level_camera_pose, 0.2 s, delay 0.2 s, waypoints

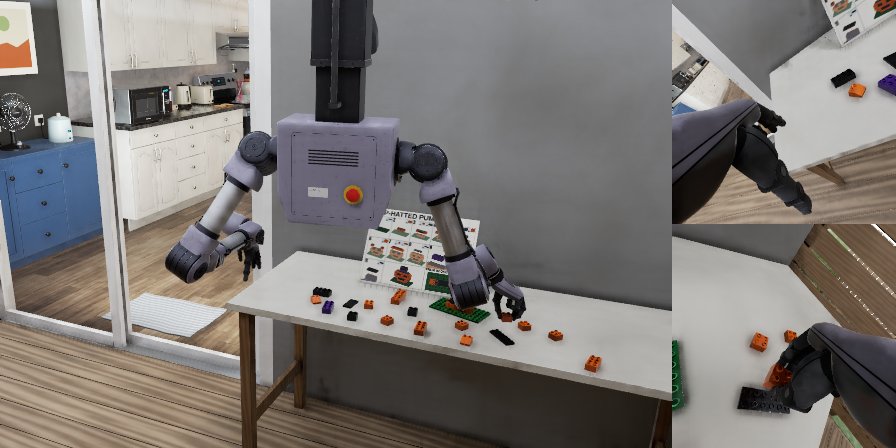R 568 855 1799, 0 100 -1, 100 0 0, 25, tips 15 26 124, 22 67 126, 5 67 125, -12 42 56, -28 40 51. L -268 782 1941, 0 100 0, -18 0 -98, 96, tips 15 12 123, 26 -105 124, 5 -106 125, -16 -106 122, -40 -102 103. Base. Camera 929, 1 30 95, 100 -2 0
R642714700500600499600500500025t500500500i500500500m500500500r500500500l500500500 L433695735500600500482500402096t500500500i500500500m500500500r500500500l500500500 B500500500

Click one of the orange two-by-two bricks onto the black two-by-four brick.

R624709725500600499592501540012t505533487i498481494m500485493r500501499
